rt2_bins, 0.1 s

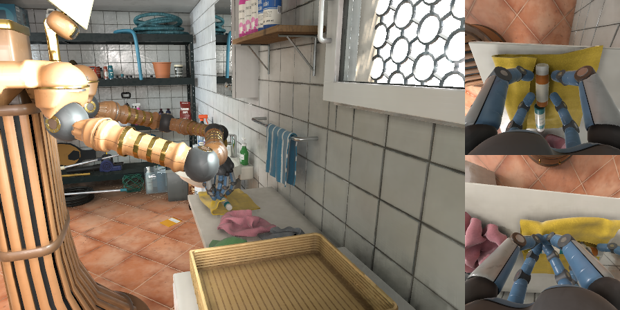R 609 -54 68, 0 0 -100, 68 73 0, 2, tips 0 -11 179, 9 0 178, -1 11 178, -13 3 180. L 671 81 37, 0 1 -100, 72 69 0, 55, tips 0 38 179, 38 0 178, 0 -37 179, -37 0 179. Base. Camera 264 -1393 611, 29 92 -25, 95 -31 -1

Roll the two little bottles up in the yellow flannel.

0 128 128 128 128 128 128 255 128 128 128 128 128 128 128 128 128 128 128 128 128 128 134 128 128 128 182 128 128 128 128 128 128 128 128 128 128 128 128 128 128 128
